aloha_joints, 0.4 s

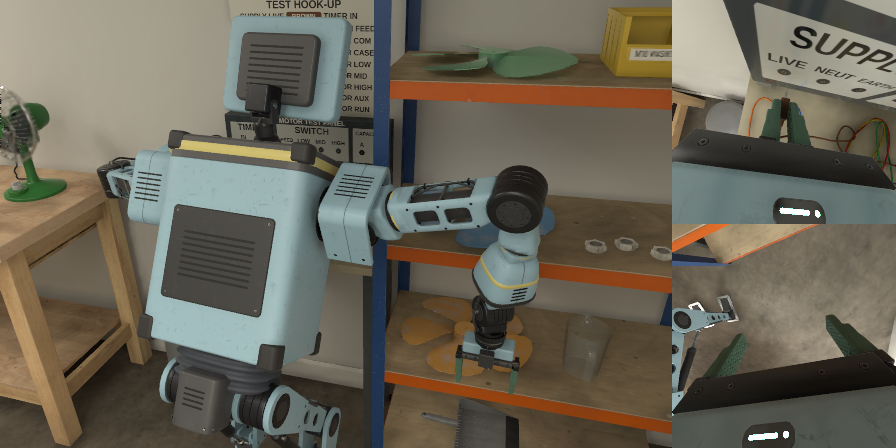R joints 49 115 -96 125 -126 18 -145, 103 -545 713, 0 -1 -100, 0 -100 1, 110. L joints 91 69 -60 117 55 -73 52, 563 372 926, 59 5 -80, 9 -100 1, 11. Torso joints 381. Base. Camera -915 -597 1611, 83 34 -44, 37 -93 -3
[1.581, 1.213, -1.048, 2.039, 0.957, -1.277, 0.912, 0.10, 0.857, 2.011, -1.680, 2.180, -2.207, 0.321, -2.536, 1.00, 0.381, 0.000, 0.000, 0.000]

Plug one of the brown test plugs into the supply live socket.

[1.580, 1.214, -1.048, 2.038, 0.949, -1.272, 0.909, 0.00, 0.857, 2.011, -1.681, 2.180, -2.208, 0.321, -2.536, 1.00, 0.381, 0.000, 0.000, 0.000]
